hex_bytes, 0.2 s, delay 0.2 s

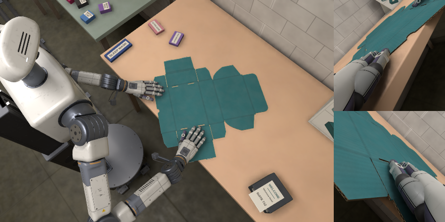R 18 1178 296, 18 94 28, 49 -34 81, 30, tips 55 104 74, 27 144 96, 4 154 101, -18 145 97, -40 123 85. L -193 1178 565, 34 94 -1, -94 34 2, 30, tips 56 -104 74, 28 -143 97, 5 -154 101, -17 -145 98, -40 -123 85. Camera 1933, -7 92 38, 100 7 0

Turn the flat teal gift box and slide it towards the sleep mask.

800801800800800800D7B80080080080080080080280D7F88008008008008008008007D6793800800800DB08008008008008008007FB80C80B800800800800800800
